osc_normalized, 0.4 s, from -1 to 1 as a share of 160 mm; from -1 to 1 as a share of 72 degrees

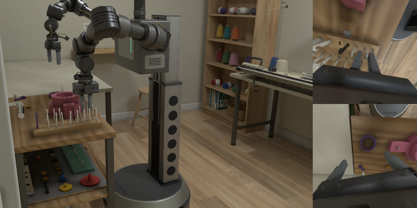R 458 -328 220, 0 0 -100, -24 97 0, 110. L 427 228 82, 0 0 -100, -100 3 0, 20. Base. Camera 807 1631 531, -45 -85 -29, -88 47 2

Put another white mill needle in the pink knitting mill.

[0.000, 0.000, 0.000, 0.000, 0.000, 0.000, -1.00, -0.001, 0.002, -0.003, 0.000, 0.000, 0.000, 0.94, 0.000, 0.000, 0.000]
